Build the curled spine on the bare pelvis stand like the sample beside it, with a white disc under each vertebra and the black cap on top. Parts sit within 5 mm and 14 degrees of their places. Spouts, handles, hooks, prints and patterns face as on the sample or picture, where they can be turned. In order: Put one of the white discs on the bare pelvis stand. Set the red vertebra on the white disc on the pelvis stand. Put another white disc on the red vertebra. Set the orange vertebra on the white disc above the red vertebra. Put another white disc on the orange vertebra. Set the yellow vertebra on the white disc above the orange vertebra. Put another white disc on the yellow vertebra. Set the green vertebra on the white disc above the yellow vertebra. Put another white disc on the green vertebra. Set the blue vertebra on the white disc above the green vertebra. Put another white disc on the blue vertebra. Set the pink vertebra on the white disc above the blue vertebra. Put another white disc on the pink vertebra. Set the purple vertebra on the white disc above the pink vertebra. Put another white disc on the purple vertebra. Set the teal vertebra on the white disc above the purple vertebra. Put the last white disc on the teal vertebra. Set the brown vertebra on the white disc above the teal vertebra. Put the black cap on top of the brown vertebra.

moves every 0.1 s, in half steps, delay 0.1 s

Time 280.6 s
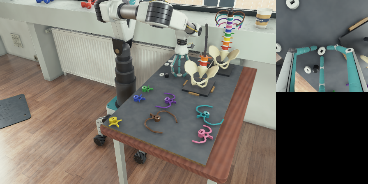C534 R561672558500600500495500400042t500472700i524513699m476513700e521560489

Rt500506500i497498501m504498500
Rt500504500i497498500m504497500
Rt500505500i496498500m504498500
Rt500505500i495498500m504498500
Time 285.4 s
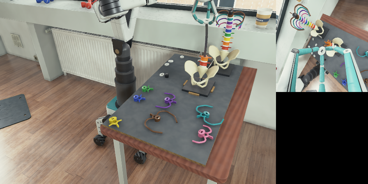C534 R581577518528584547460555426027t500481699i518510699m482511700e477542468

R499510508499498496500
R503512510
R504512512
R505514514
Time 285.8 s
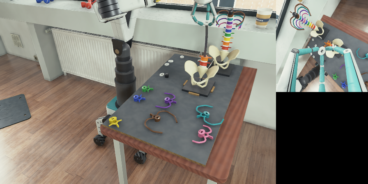C534 R581579519529583547462555426027t500481699i518510699m482511700e476543467

R505514514498500501500
R507520517494500502500
R509528523489500505500
R514538529483500510500
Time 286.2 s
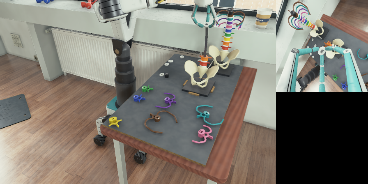C534 R582583521529584546462554425027t500481699i518510699m482511700e477544467

R516548535478500514500e545476521
R520558540470500517500
R521566542464500519500
R522572543461500521500
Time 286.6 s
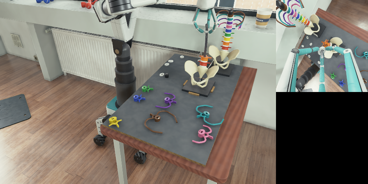C534 R585592526522592534458540419027t500481699i518510699m482510700e485540471

R521576542459500522500
R517580537463500520500
R514584532466500518500e577484555
R512582526471500514500e568494549
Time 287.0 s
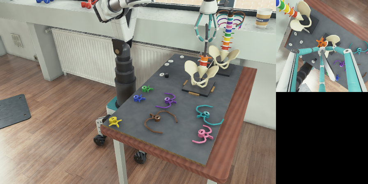C534 R587606531509599512455515412027t500481699i518511699m482511700e500535480

R509578523473500515500
R507568517477500512500
R505560514480500510500
R503550510483500507500
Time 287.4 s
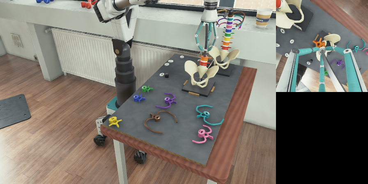C534 R589619533501600497454498411027t500481699i518511699m482511700e511534488

R502540509488500507500
R499530506491500504500
R501520504494500505500
hold
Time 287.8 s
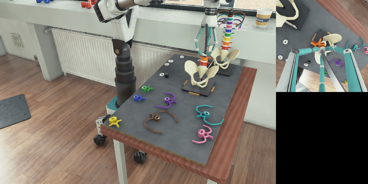C534 R589626533497599490454489412027t500481699i518511699m482511700e517536493

R500502503
hold
hold
hold
Rt500502500i498498499m503497499
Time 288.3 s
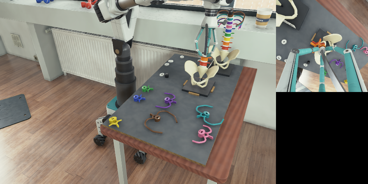C534 R589627533496599489455488412027t500481699i518511699m482511700e519536494

R500498503t500501500i499499500m501499500
R500500503t500499500i501500500m499500500
Ri501501500m499501500
Rt500498500i502501500m498501500
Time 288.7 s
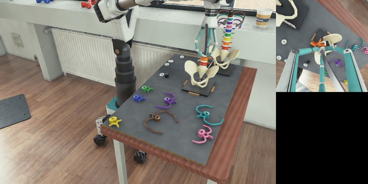C534 R589627533496599489455488412029t500481699i518511700m481511700e519536494

Rt500497500i502501500m498501500
Rt500494500i505503500m495503500
Rt500494500i504502500
hold
